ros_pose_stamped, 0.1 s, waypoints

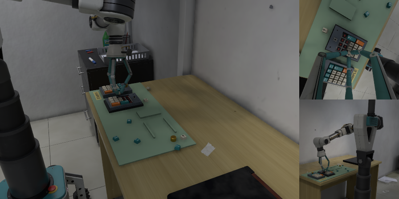R 446 -6 58, -10 -23 -97, -99 8 8, 14, tips 0 -13 199, 12 6 199, -12 6 199. Base. Camera 222 -960 528, 32 82 -47, 93 -37 -2
pose: {position: {x: 0.4465, y: -0.0057, z: 0.0582}, orientation: {x: 0.676, y: -0.726, z: 0.053, w: 0.116}}
gripper: {position: 0.0136}
thumb: {thumb_x: 0.0000, thumb_y: -0.0128, thumb_z: 0.1986}
index: {index_x: 0.0117, index_y: 0.0057, index_z: 0.1993}
middle: {middle_x: -0.0125, middle_y: 0.0060, middle_z: 0.1992}
base: {forward: 0.0000, left: 0.0000, turn_left: 0.000}

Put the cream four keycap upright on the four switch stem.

pose: {position: {x: 0.4493, y: -0.0033, z: 0.0535}, orientation: {x: 0.701, y: -0.702, z: 0.052, w: 0.117}}
gripper: {position: 0.0000}
thumb: {thumb_x: 0.0000, thumb_y: -0.0114, thumb_z: 0.1983}
index: {index_x: 0.0066, index_y: 0.0045, index_z: 0.1981}
middle: {middle_x: -0.0075, middle_y: 0.0048, middle_z: 0.1981}
base: {forward: -0.0004, left: 0.0003, turn_left: 0.000}
